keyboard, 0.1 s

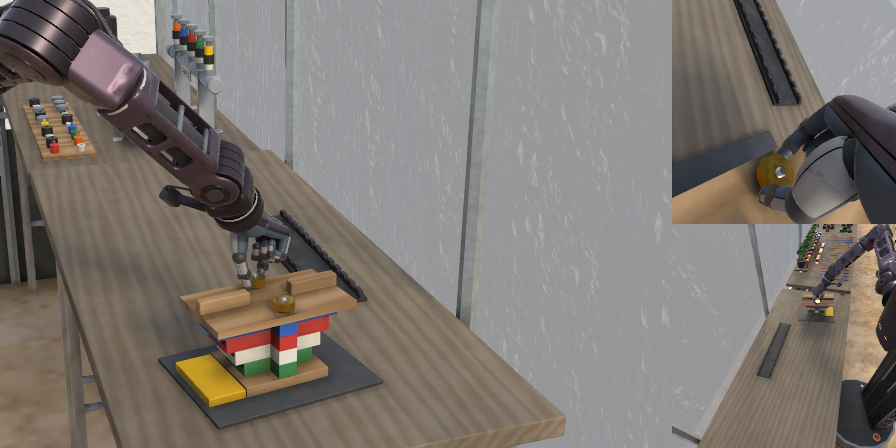R -99 552 1260, 0 100 0, 48 0 88, 12, tips 11 22 104, 14 56 105, 6 37 53, -9 36 47, -18 35 43. Base. Camera 676, 1 35 94, 100 -2 0

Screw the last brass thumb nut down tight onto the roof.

> e3 x12
